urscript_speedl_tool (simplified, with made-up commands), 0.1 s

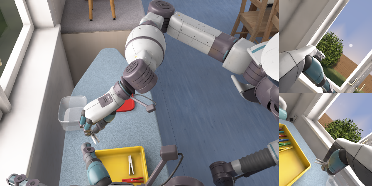R -154 666 484, -34 94 1, -81 -29 -51, 0, tips 21 43 153, 24 71 155, 9 55 88. L -159 426 227, -68 25 69, 73 22 64, 119, tips 21 14 152, 30 -130 154, 6 -130 154. Camera 1671, 1 71 71, 100 -1 0

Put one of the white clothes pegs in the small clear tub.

right: speedl(in_tool([-0.231, -0.018, 0.057, -0.15, -0.03, -0.51]), a=5)
right: rq_move(255)
right: set_thumb([0.000, 0.000, 0.000])
right: set_index([0.000, 0.000, 0.000])
right: set_middle([0.000, 0.000, 0.000])
left: speedl(in_tool([0.000, 0.000, 0.000, 0.00, 0.00, 0.00]), a=5)
left: rq_move(0)
left: set_thumb([0.000, 0.000, 0.000])
left: set_index([0.000, 0.000, 0.000])
left: set_middle([0.000, 0.000, 0.000])
